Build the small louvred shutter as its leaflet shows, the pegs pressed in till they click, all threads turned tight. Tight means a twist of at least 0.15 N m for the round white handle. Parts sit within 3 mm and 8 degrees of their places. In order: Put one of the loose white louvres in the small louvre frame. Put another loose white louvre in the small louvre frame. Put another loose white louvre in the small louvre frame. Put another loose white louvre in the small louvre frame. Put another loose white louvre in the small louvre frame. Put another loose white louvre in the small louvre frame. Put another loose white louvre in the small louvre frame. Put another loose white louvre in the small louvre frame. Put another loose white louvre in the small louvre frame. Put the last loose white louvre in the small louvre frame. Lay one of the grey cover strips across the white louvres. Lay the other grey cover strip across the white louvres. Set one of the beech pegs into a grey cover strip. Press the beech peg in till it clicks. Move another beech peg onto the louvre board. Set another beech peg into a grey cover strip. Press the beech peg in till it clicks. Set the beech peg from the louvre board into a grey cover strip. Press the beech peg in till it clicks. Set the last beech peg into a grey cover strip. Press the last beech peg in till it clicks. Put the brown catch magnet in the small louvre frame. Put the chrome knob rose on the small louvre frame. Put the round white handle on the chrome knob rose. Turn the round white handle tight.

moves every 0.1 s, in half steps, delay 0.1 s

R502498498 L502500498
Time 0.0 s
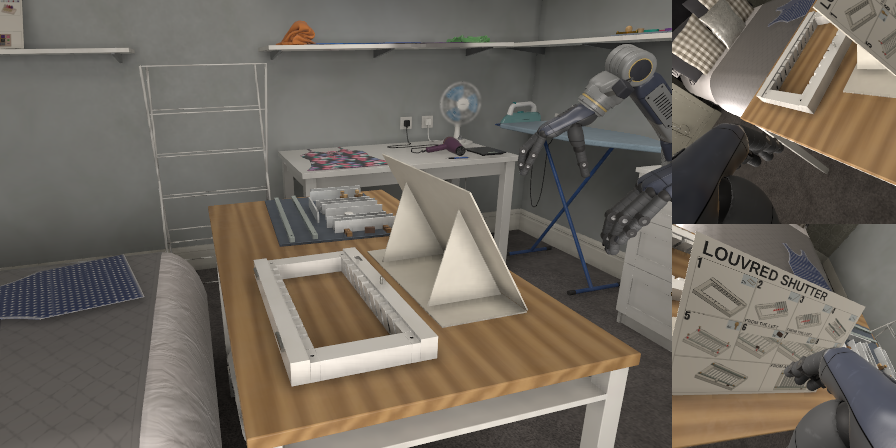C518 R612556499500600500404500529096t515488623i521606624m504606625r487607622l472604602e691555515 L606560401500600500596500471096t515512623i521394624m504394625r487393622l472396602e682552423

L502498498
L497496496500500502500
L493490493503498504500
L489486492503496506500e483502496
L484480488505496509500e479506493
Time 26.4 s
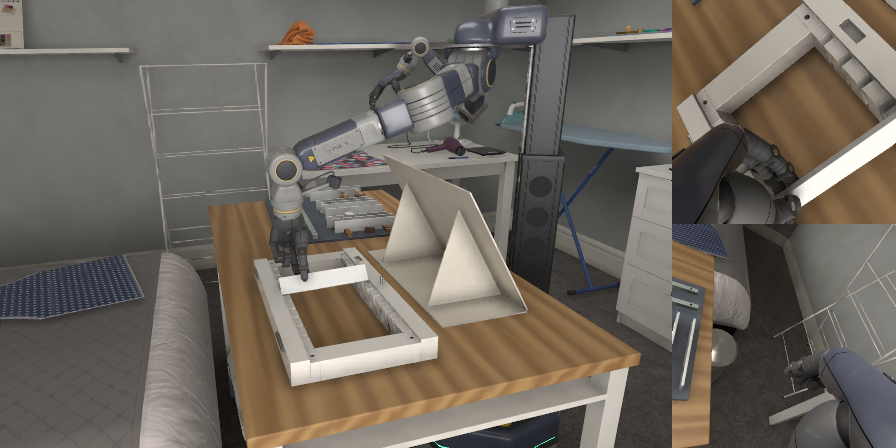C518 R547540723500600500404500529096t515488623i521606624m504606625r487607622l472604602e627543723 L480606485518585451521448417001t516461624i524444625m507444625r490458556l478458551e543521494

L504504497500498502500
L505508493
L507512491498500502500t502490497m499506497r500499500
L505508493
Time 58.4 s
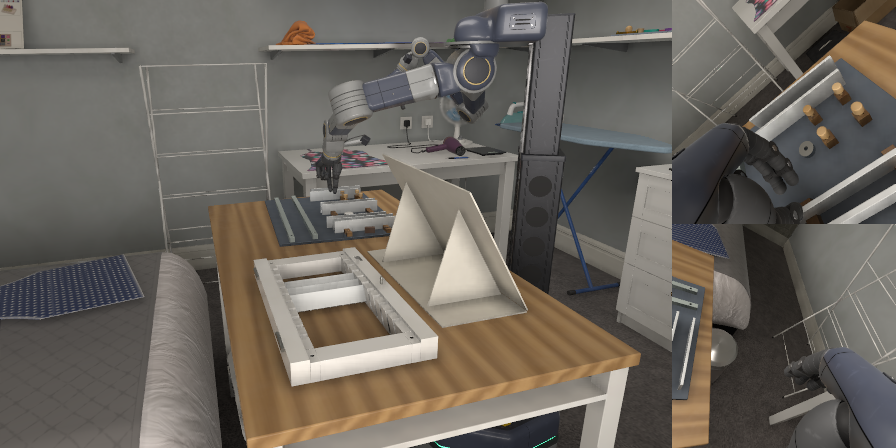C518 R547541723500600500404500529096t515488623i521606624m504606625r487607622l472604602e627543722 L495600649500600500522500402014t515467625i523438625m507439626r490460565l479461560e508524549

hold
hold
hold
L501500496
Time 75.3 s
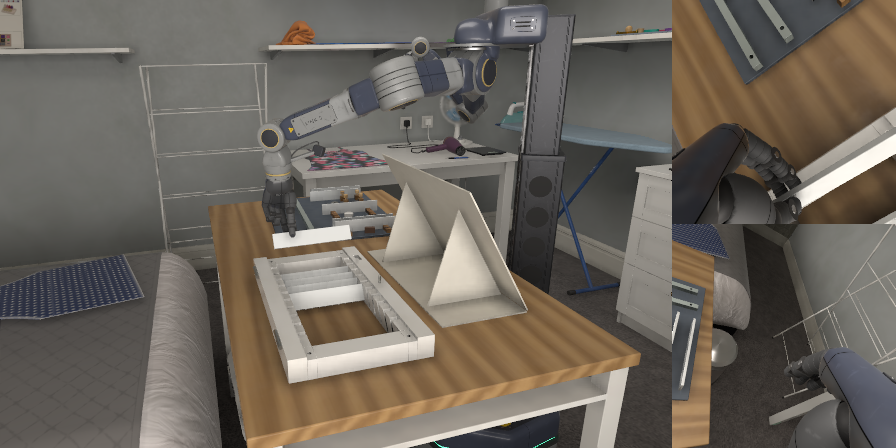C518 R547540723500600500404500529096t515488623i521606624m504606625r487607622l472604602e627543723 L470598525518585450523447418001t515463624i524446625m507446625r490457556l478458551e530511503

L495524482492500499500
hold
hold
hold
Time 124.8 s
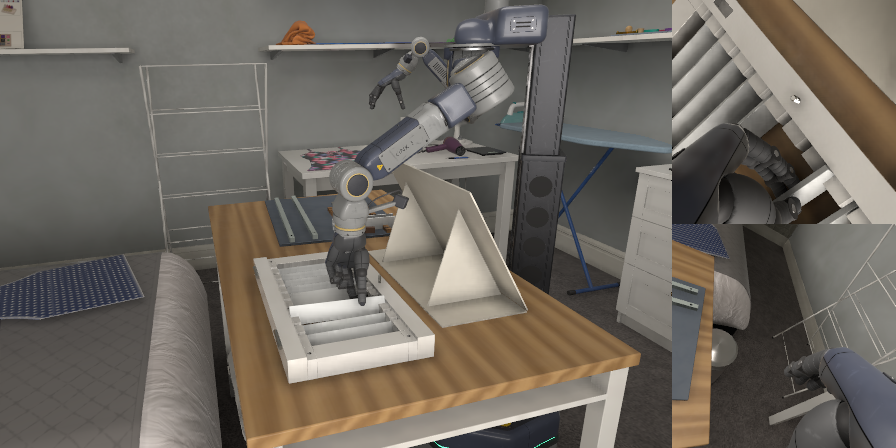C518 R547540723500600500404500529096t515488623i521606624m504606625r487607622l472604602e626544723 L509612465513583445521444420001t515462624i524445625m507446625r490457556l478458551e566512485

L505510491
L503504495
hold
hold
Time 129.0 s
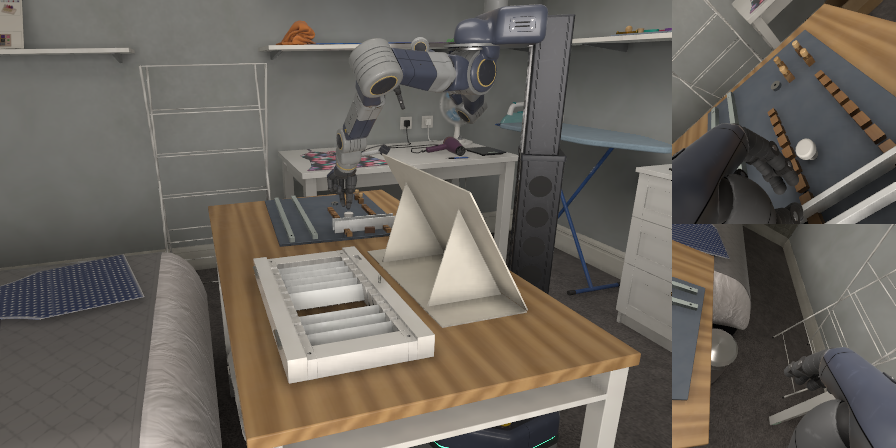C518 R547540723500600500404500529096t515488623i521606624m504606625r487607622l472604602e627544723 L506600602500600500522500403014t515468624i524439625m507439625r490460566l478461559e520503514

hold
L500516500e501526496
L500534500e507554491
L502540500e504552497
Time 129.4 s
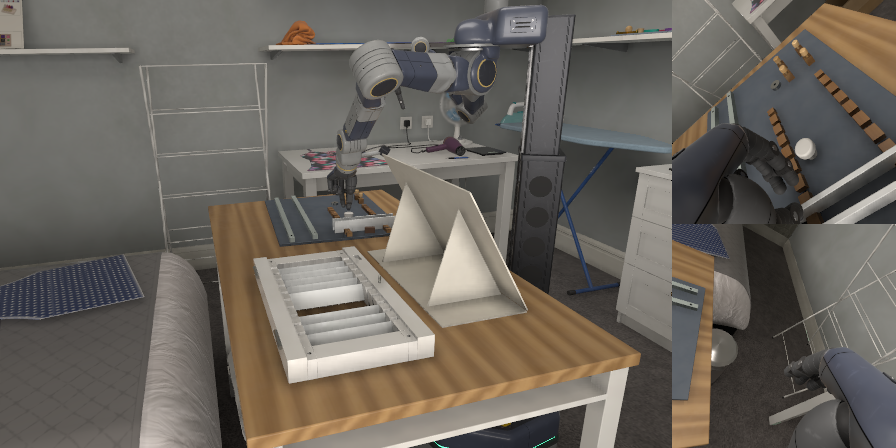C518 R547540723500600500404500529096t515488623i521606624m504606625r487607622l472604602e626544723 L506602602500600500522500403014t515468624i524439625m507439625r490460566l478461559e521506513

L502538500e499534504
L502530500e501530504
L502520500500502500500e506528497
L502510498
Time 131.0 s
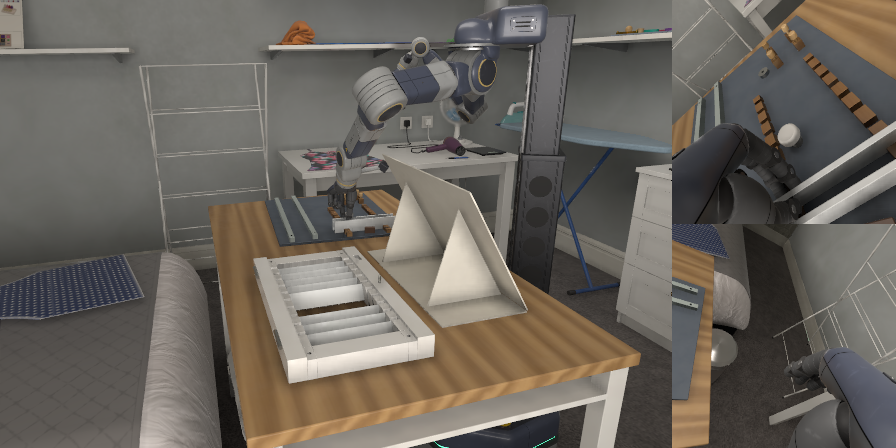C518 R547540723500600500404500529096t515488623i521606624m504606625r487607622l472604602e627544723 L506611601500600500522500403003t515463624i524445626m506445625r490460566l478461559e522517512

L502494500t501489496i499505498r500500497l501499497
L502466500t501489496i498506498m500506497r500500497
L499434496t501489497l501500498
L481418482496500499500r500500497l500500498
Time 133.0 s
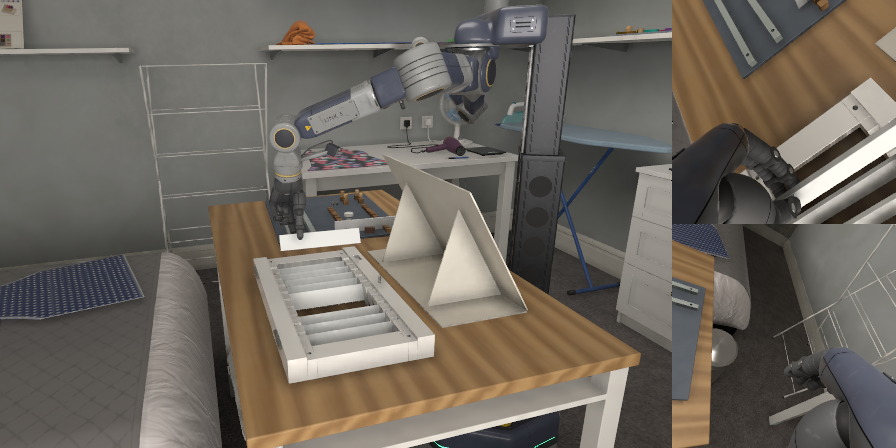C518 R547540723500600500404500529096t515488623i521606624m504606625r487607622l472604602e627544723 L477593511514591460523458412001t515462624i523445626m506445625r490458556l478458551e541506494

L528504373485498494500e519500491
L524514375485498494500t500489497r499499499e507514495
L518526386485498496500e496524503
L508536418488500498500
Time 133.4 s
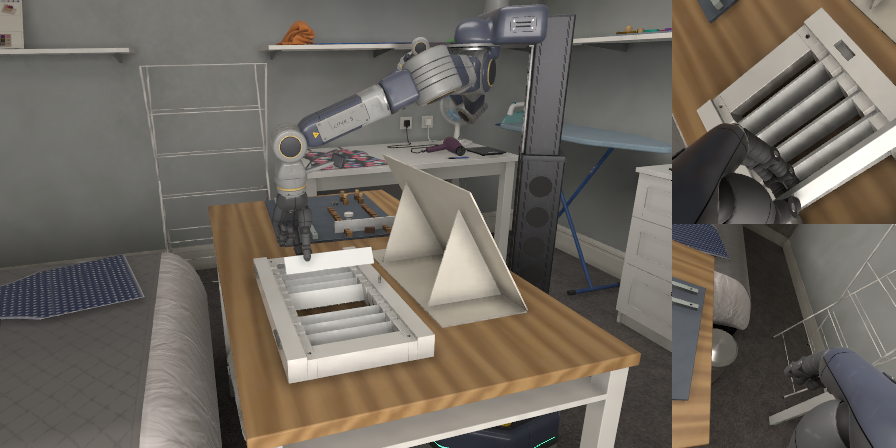C518 R547540723500600500404500529096t515488623i521606624m504606625r487607622l472604602e627544723 L482596482518585451523448418001t515462624i523445626m506445625r490457556l478458551e545507492

L499540450490500497500
L497526478
hold
hold
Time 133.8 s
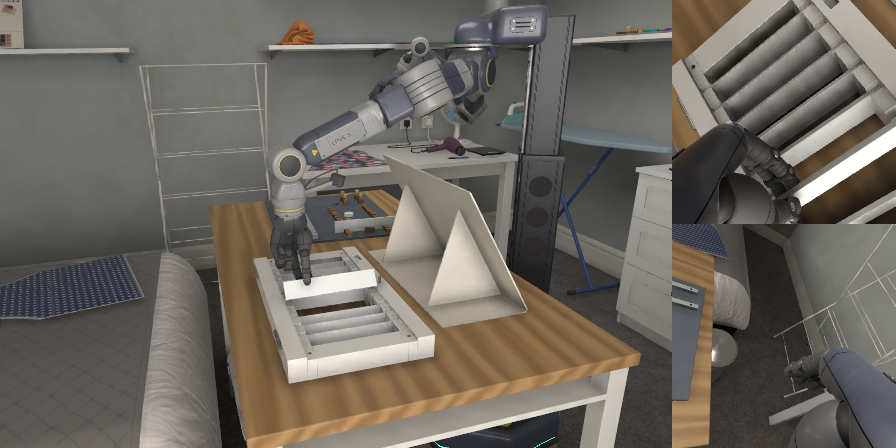C518 R546540722500600500404500529096t515488623i521606624m504606625r487607622l472604602e626544723 L482602472520582446522443421001t515462625i523445626m506445625r489457556l478458551e542513494

hold
hold
hold
L500502500501500496500
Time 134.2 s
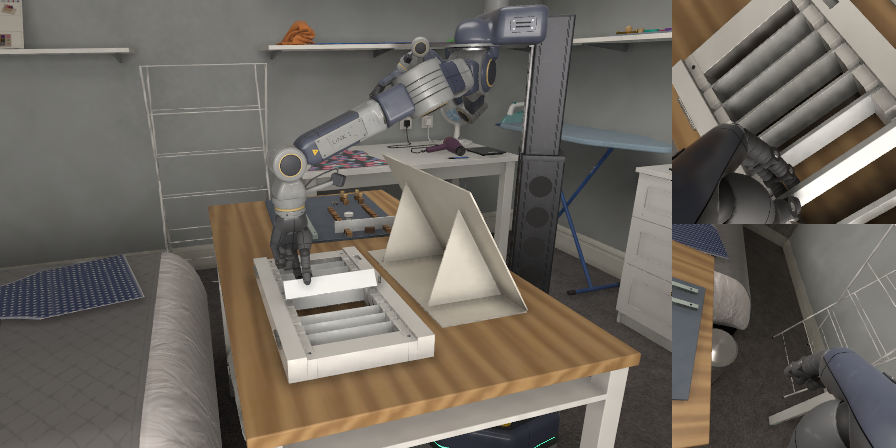C518 R547540723500600500404500529096t515488623i521606624m504606625r487607622l472604602e626544723 L482602472519582446522443421001t515462625i523445626m506445625r489457556l478458551e542513494

L502504498501500494500
L503506495501500496500
L503508495
L501508496
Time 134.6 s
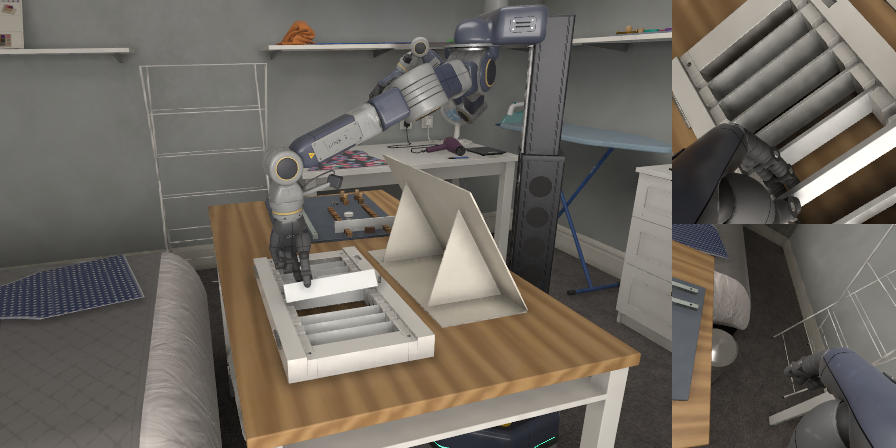C518 R546540723500600500404500529096t515488623i521606624m504606625r487607622l472604602e626544723 L482604471522582447520443421001t515462625i523445626m506445625r489457556l478458551e540515496

L499504494
L501504496
L504506497498502502500
L504506497499504504500
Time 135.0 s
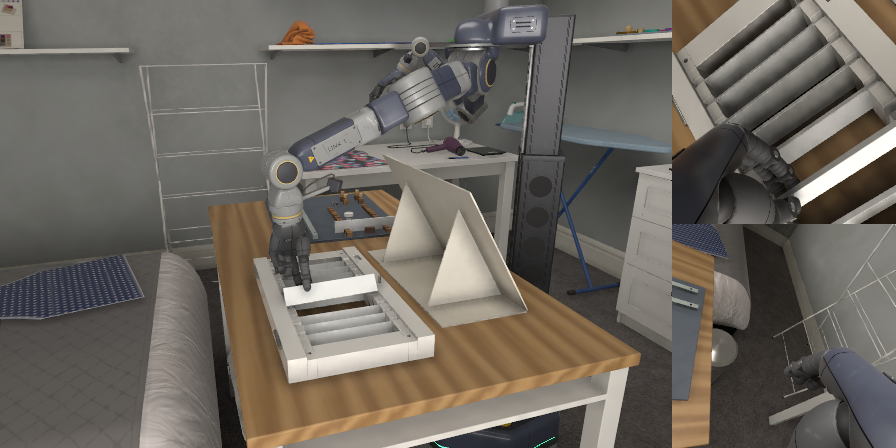C518 R547540723500600500404500529096t515488623i521606624m504606625r487607622l472604602e626544723 L482605470521582446520443421001t515462625i523445626m506445625r489457556l478458551e539517496

L504506497
L504504497498500502500
L504504497
L505508493500500502500t499489496
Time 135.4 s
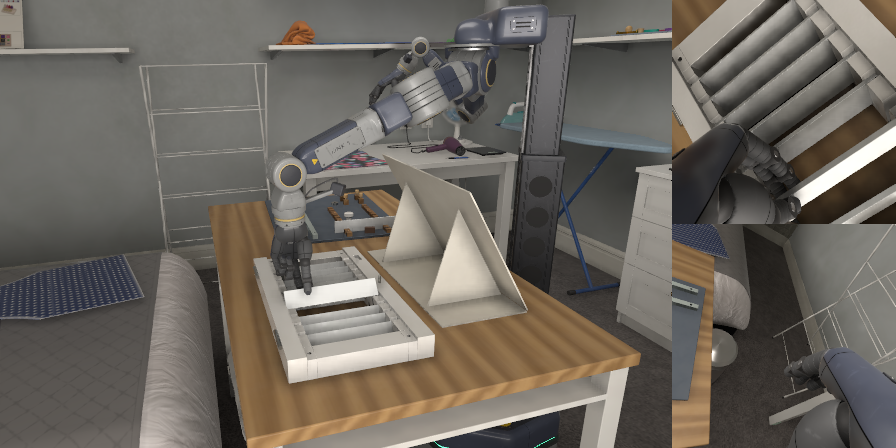C518 R547540723500600500404500529096t515488623i521606624m504606625r487607622l472604602e626544723 L483607470520582445520442421001t515462625i523445626m506445625r489457556l478458551e540517496

L507514491500500502500
L505510493
hold
hold
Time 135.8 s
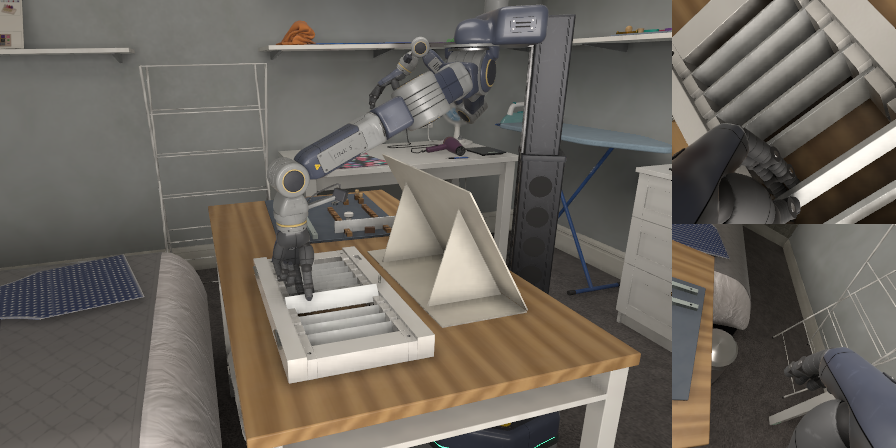C518 R547540722500600500404500529096t515488623i521606624m504606625r487607622l472604602e626544723 L483609468519582446521442421001t514462624i523445626m506445625r489457556l478458551e541519496

hold
L504504497
L505510491
L505516489
L504516487
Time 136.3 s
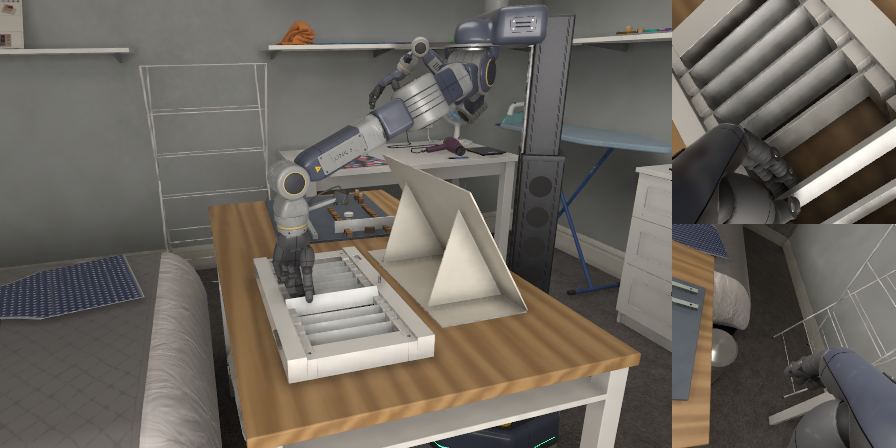C518 R547540723500600500404500529096t515488623i521606624m504606625r487607622l472604602e626544723 L484610467519582446521442421001t514462624i523445626m506445625r489457556l478458551e541520496

L505514489
L505510493
L503506495
hold
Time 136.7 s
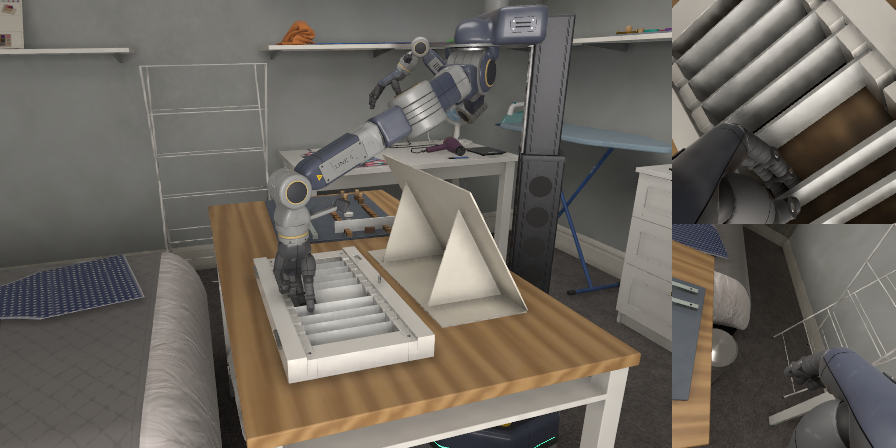C518 R547540723500600500404500529096t515488623i521606624m504606625r487607622l472604602e626544723 L484614465519582446521443421001t514462624i523445626m506445625r489457556l478458551e540523498

hold
hold
Lt500495498i500504499m500503499
Lt501500500i500501500m500501500
Lt500501500i500498500m500498500
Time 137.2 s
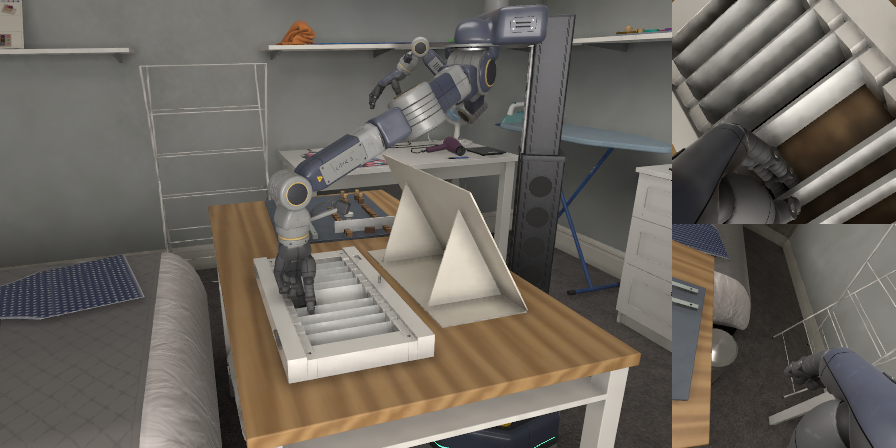C518 R547540723500600500404500529096t515488623i521606624m504606625r487607622l472604602e626544723 L484614465519582446521442421002t514462624i524445626m506445625r489457556l478458551e539524498

Lt500502500i500497500m500497500
Lt499503500i500496500m500496500
Lt500504500i500495500m500495500r500501502l500501501
Lm500497500r501503503l501502505
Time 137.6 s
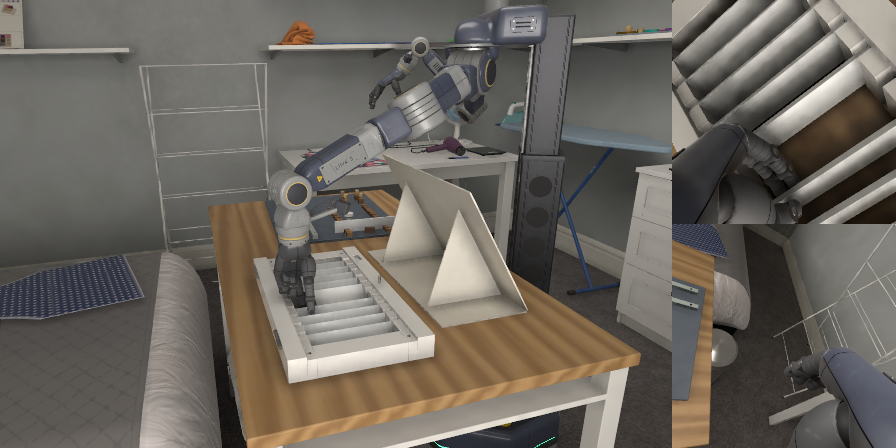C518 R547540723500600500404500529096t515488623i521606624m504606625r487607622l472604602e626544723 L484614465519582445521442421009t514465625i524441626m506441626r489457556l478458551e539524498

Li500498500r500502506l500501503
Lr500501504l501502503
Ll501502503
L499484510r500500502
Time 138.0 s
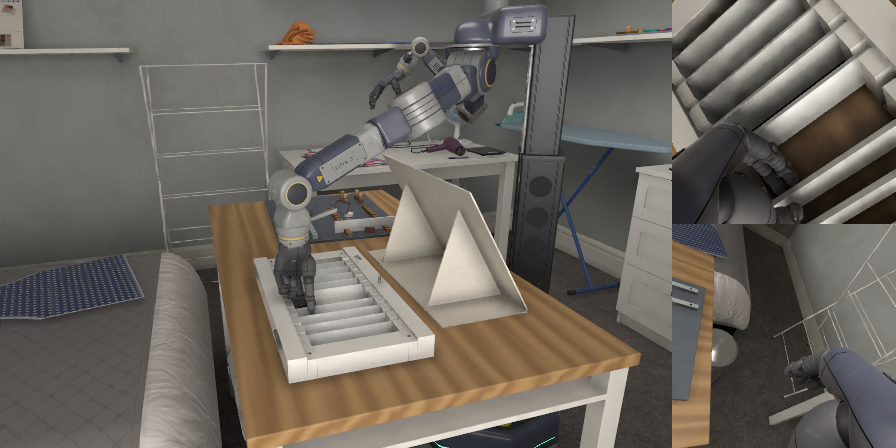C518 R547540723500600500404500529096t515488623i521606624m504606625r487607622l472604602e626544723 L484614465519582446521442421013t515467625i524438626m506439625r490460561l478461555e539524498

L494462525500502500500r500500502e506462489
L494436529501512496500r500500502l500500502
L498418527503528492500r500500502
L503426534505540489500r500500502
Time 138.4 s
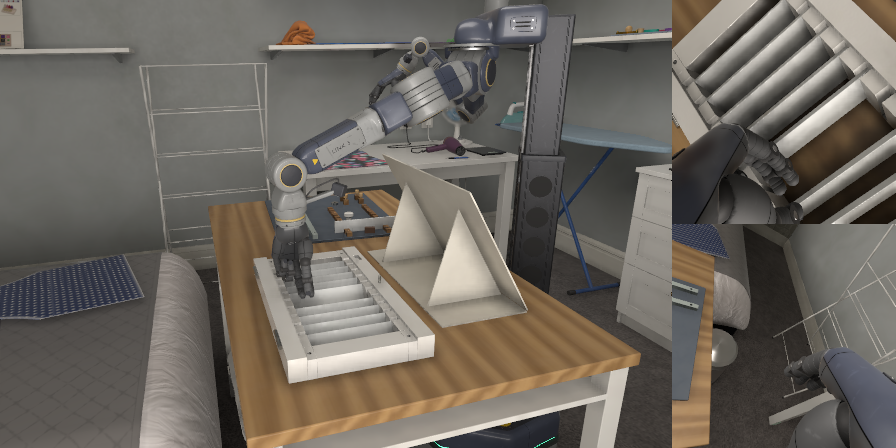C518 R547540722500600500404500529096t515488623i521606624m504606625r487607622l472604602e627544723 L483604470517582445514443419014t515467625i524438626m506439625r490460564l478462558e540517496

L507452549504544487500r500500502l500499501e498460498
L509478565504546485500e488470504
L512494581506548483500e483482510
L513500587506546483500l501500500e484486512
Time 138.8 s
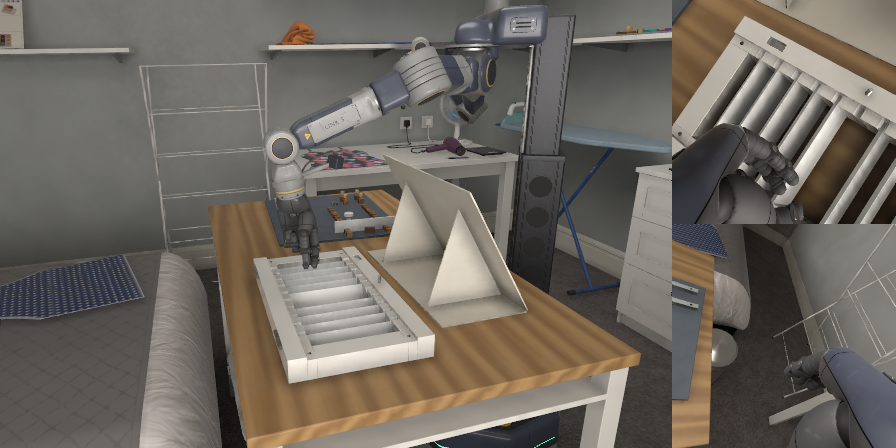C518 R547540723500600500404500529096t515488623i521606624m504606625r487607622l472604602e626544723 L483595482505582443480445419014t515467625i524438626m506439625r490460566l478461560e541508495

L513502589504546485500e482492513
L513502587504546487500e478492515
L513502587506546485500e475494520
L515502587506548485500e471498522
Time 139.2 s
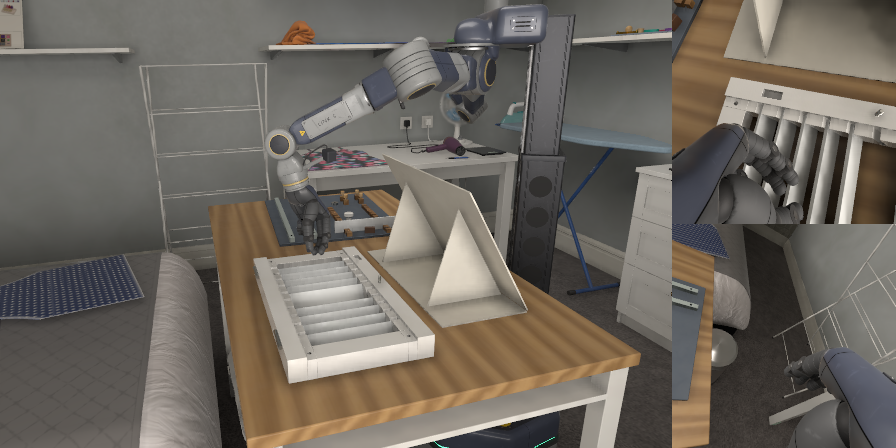C518 R547540723500600500404500529096t515488623i521606624m504606625r487607622l472604602e627544723 L486596502494584446446452431014t515467625i524438626m506439625r490460566l479461560e537505497

L517502587506546485500e469500525
L516502585506546485500e466500529
L520502582506546485500e464504531
L522502580504546485500e468504531
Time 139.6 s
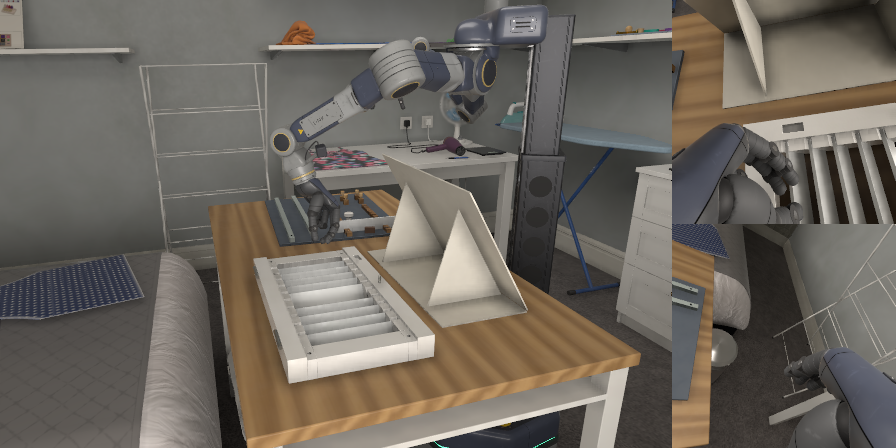C518 R547540723500600500404500529096t515488623i521606624m504606625r487607622l472604602e626544723 L489597521486587453419462454014t515467625i524438626m506439625r490460566l479461560e530504503

L523502577504548485500e468504533
L527504575506548485500e469504535
L529502573506546485500e469504537
L531500572504546487500e468506541
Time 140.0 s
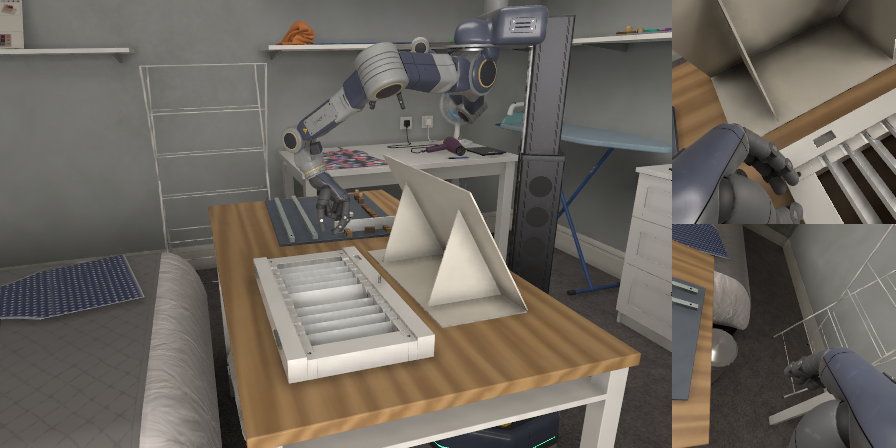C518 R547540723500600500404500529096t515488623i521606624m504606625r487607622l472604602e626544723 L494597539480591463405473486014t515467625i524438626m506439625r490460566l479461560e523505510

L530502570504546487500e470506541
L534502568506546485500e472508542
L536502568506546485500e471512549
L538502567506546485500e471512551
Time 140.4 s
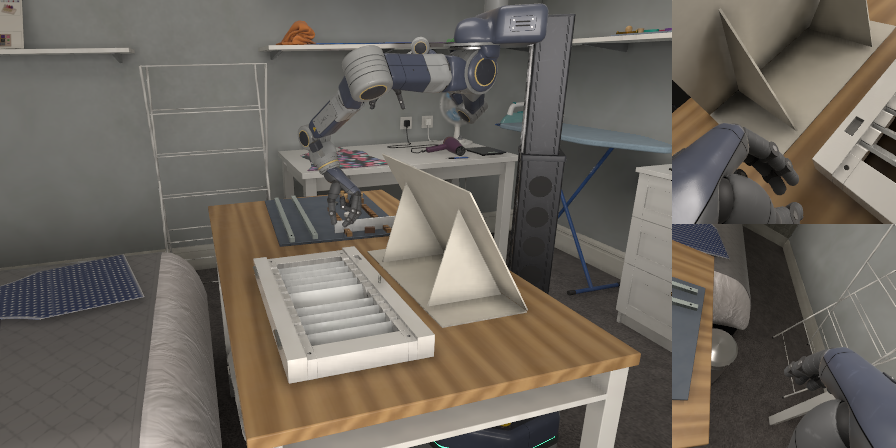C518 R547541723500600500404500529096t515488623i521606624m504606625r487607622l472604602e627544723 L501598555479594474403484521014t515467625i524438626m506439625r490460566l479461560e516506519

L540502565504546485500e473510552
L541502563504546485500e475512554
L541502561506548485500e478510556
L541502561506548487500
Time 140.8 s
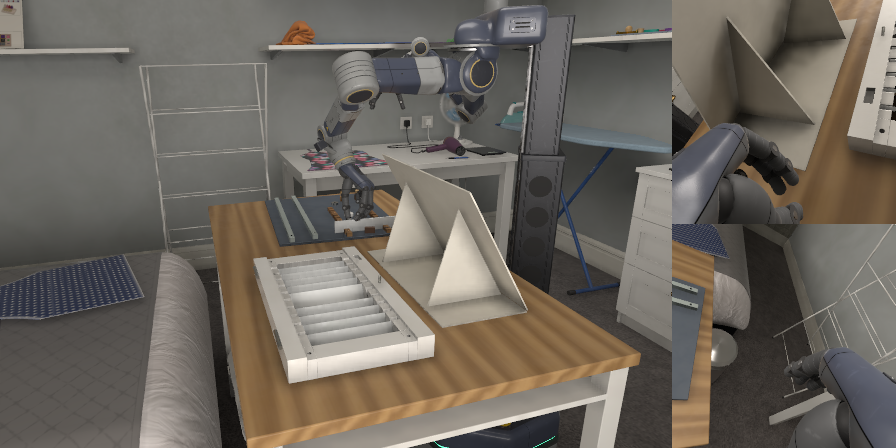C518 R547540723500600500404500529096t515488623i521606624m504606625r487607622l472604602e626544723 L510599570482597484416493553014t515467625i524438626m506439625r490460566l479461560e511509531

L543504560504546487500
L543502560504546485500
L543502560506546485500e488510568
L543502560506546485500
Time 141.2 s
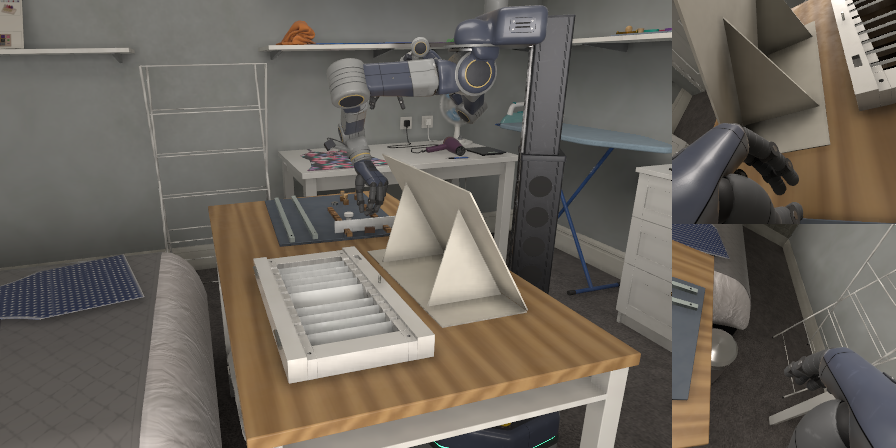C518 R547540723500600500404500529096t515488623i521606624m504606625r487607622l472604602e626544723 L519599584489599493440499580014t515467625i524438626m506439625r490460566l479461560e507512544

L543502560504548485500
L538502555504544487500
L531502546505536489500
L522502529503524493500
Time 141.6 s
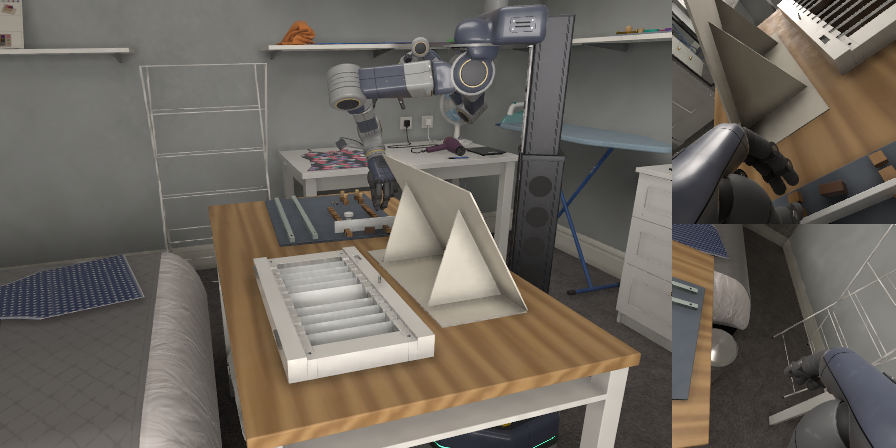C518 R547541723500600500404500529096t515488623i521606624m504606625r487607622l472604602e627544723 L529600597498600498471501596014t515467625i524438626m506439625r490460566l479461560e506515560

L510500511
hold
L502500498502500500500
L502500498
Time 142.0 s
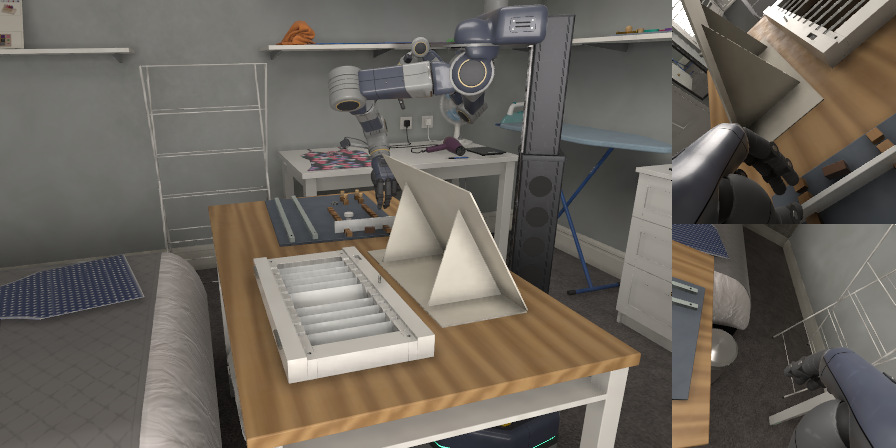C518 R547540723500600500404500529096t515488623i521606624m504606625r487607622l472604602e626544723 L531600600500600499478501598014t515467625i524438626m506439625r490460566l479461560e506516565

hold
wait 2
L499500496
hold
hold
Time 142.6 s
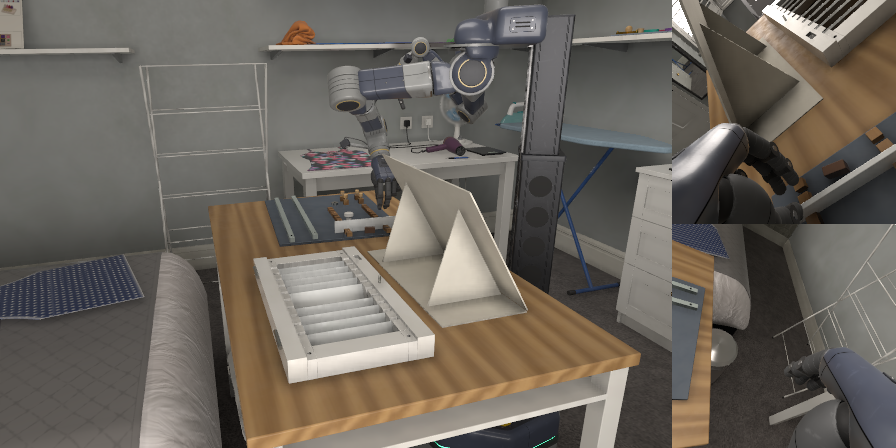C518 R547540723500600500404500529096t515488623i521606624m504606625r487607622l472604602e627544723 L530600600500600500478500598014t515467625i524438626m506439625r490460566l479461560e506516564

hold
L502518498e501504508
L502534498
L504540497
L502538500
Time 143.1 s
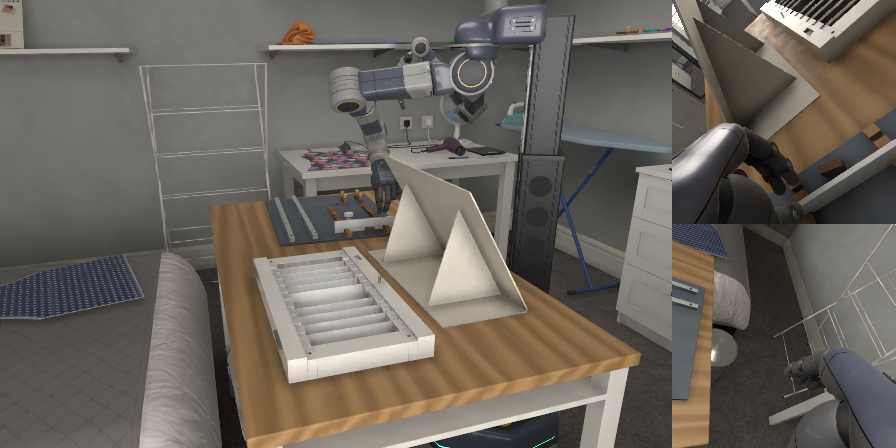C518 R547540723500600500404500529096t515488623i521606624m504606625r487607622l472604602e627544723 L530604600500600500478500598014t515467625i524438626m506439625r490460566l479461560e506518565

L502530500
L502522498
hold
hold
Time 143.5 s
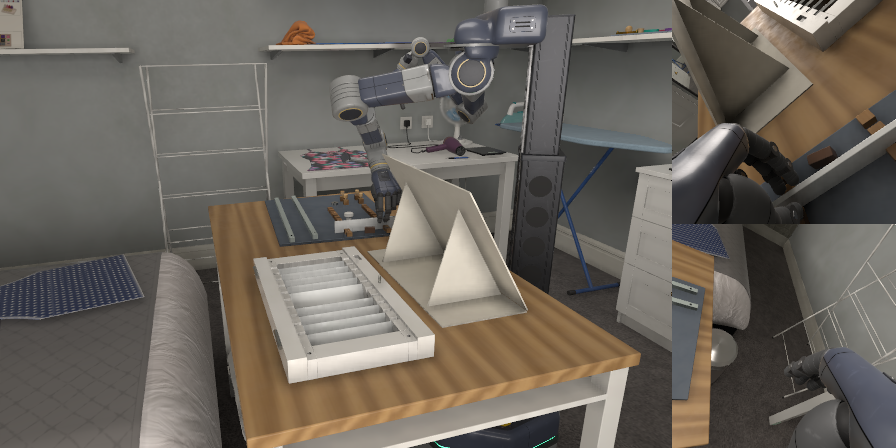C518 R547541723500600500404500529096t515488623i521606624m504606625r487607622l472604602e627544723 L531611600500600500478500598014t515467625i524438626m506439625r490460566l479461560e507522567

hold
L500500498t500494500i500507500m500505500
hold
L502500498t500494500i500507500m500506500
